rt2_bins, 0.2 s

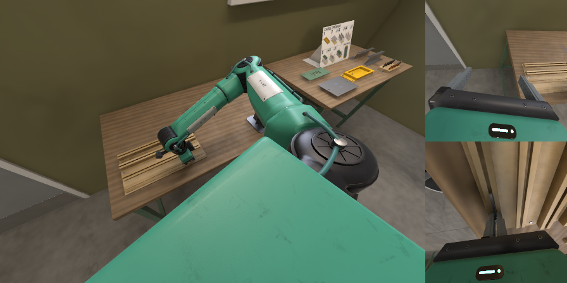R 439 -197 19, -6 -31 -95, 98 -20 0, 5. L 556 357 299, 72 -28 -63, -40 -92 -5, 110. Base. Head -41 54. Camera 111 -47 632, 45 -39 -81, -65 -76 0

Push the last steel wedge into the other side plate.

0 128 128 129 128 128 128 255 128 128 128 128 128 128 0 128 128 128 128 128
